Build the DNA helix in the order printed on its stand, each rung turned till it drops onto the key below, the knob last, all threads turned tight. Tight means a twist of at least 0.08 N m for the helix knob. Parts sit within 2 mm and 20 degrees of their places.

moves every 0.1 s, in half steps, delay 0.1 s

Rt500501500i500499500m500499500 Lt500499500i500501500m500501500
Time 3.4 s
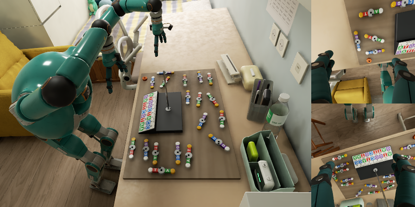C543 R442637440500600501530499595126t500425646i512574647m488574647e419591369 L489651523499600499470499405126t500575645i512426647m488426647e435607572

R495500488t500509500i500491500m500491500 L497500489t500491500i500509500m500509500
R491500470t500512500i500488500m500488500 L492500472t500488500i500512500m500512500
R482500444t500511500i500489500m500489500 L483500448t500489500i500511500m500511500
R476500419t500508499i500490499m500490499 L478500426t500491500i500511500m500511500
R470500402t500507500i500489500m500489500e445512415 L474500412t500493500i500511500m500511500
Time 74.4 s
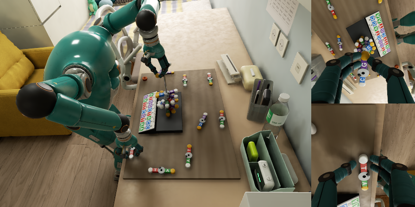C543 R449701381497600507400497505029t500476646i512522646m488523647e413583351 L488632435507600504416504554010t500517646i512489646m488490646e482585507

hold
hold
Rt500501500m500499500 L498502499i500514494
Rt500505500i500496500m500494500 L498512499
L498526499500502500500
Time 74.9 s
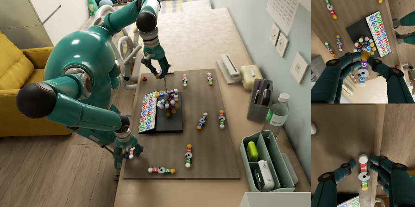C543 R449701381497600507400497505029t500476646i512522646m488523647e413583351 L488633435507600504416504553010t500517646i512489646m488490646e482586507

Rt500505500i500496500m500494500 L500542500501504498500
Rt500505500i500496500m500494500 L499560502501506498500
Rt500505500i500496500m500494500 L497582503500508500500e518536508
Rt500505500i500496500m500494500 L497596501500510500500e518542508
Rt500505500i500496501m500494500 L497586501500510500500e516542503
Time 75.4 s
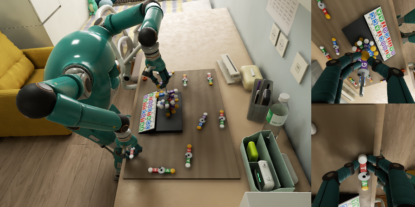C543 R449701381497600507400497505014t500484646i512516646m488514647e413583351 L487650436508600504419504558010t500517646i512489646m488490646e486592508

Rt500500499i500496500m500499499 L497566501500508500500e512532502
Rt500506497i500496498m500494497 L499542502
Rt500512494i500492496m500490495 L500524500
Rt500518492i500490495m500487494 L500512500
Rt500517493
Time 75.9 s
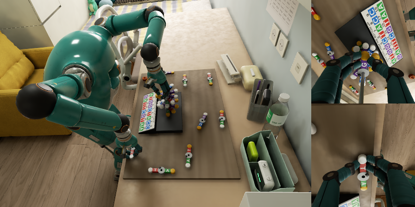C543 R449701381497600507400497505011t500485645i512514646m488513647e413583351 L487664436509600504421504562010t500517646i512489646m488490646e488600508

Ri500489496
hold
Rt500515494m500487495
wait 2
Lt500492497i500507497m500506498
L500502500t500499500i500501500m500501500
Lt500502500i500498500m500498500
